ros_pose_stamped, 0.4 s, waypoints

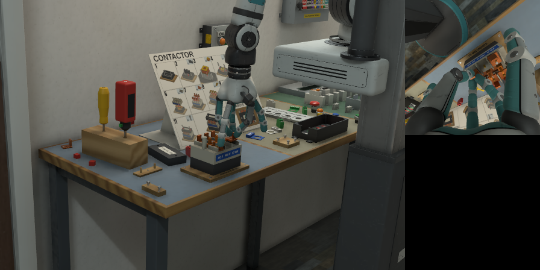R 229 267 112, 2 -1 -100, 100 0 2, 4, tips 0 -6 146, 89 -29 145, 7 10 145, -6 10 145, -89 -29 145. Base. Camera -649 1371 548, 64 -71 -30, -73 -68 4
pose: {position: {x: 0.2289, y: 0.2672, z: 0.1117}, orientation: {x: 0.708, y: 0.706, z: 0.004, w: 0.013}}
gripper: {position: 0.0038}
thumb: {thumb_x: 0.0000, thumb_y: -0.0064, thumb_z: 0.1457}
index: {index_x: 0.0892, index_y: -0.0293, index_z: 0.1454}
middle: {middle_x: 0.0066, middle_y: 0.0099, middle_z: 0.1452}
ring: {ring_x: -0.0064, ring_y: 0.0095, ring_z: 0.1450}
little: {little_x: -0.0889, little_y: -0.0287, little_z: 0.1449}
base: {forward: 0.0000, left: 0.0000, turn_left: 0.000}

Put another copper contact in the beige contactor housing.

pose: {position: {x: 0.2283, y: 0.2658, z: 0.1073}, orientation: {x: 0.699, y: 0.715, z: 0.000, w: 0.009}}
gripper: {position: 0.0000}
thumb: {thumb_x: 0.0000, thumb_y: 0.0046, thumb_z: 0.1387}
index: {index_x: 0.0894, index_y: -0.0293, index_z: 0.1451}
middle: {middle_x: 0.0018, middle_y: 0.0027, middle_z: 0.1401}
ring: {ring_x: -0.0011, ring_y: 0.0014, ring_z: 0.1396}
little: {little_x: -0.0896, little_y: -0.0286, little_z: 0.1450}
